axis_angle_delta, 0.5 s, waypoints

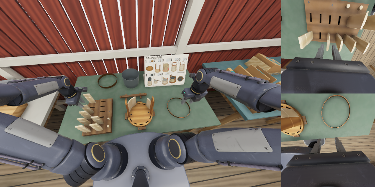R 297 -335 260, 0 0 -100, 0 -100 0, 45. L 414 359 186, 0 0 -100, -100 -1 0, 26. Base. Camera 43 -9 771, 57 -7 -82, -13 -99 0

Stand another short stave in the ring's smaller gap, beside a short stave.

right position: 0.0 0.0 0.0; rotation: -0.22 0.76 -0.61 0.1
left position: 0.0 0.0 -4.0; rotation: 0.94 0.31 -0.14 0.5; gripper: 0.0
base: 0.0 0.0 0.0
